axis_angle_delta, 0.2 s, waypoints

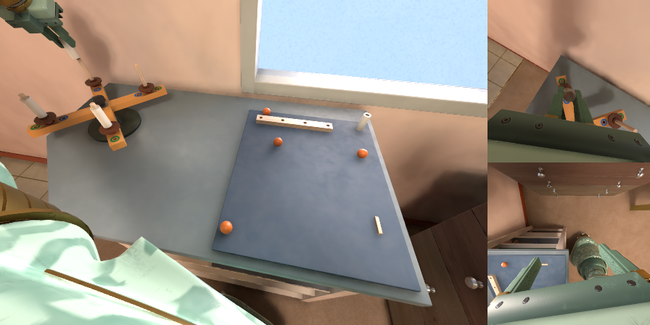R 390 -362 257, 0 0 -100, -84 -54 0, 110. L 440 778 215, 40 30 -87, 61 -79 1, 19. Base. Head 30 52. Camera 171 38 433, 53 31 -79, 50 -87 0

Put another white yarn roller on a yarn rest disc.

right position: 0.0 0.0 0.0
left position: 0.7 0.7 -0.7; rotation: 0.89 -0.19 -0.42 0.6; gripper: 0.9
base: 0.0 0.0 0.0
head: -0.5 0.0
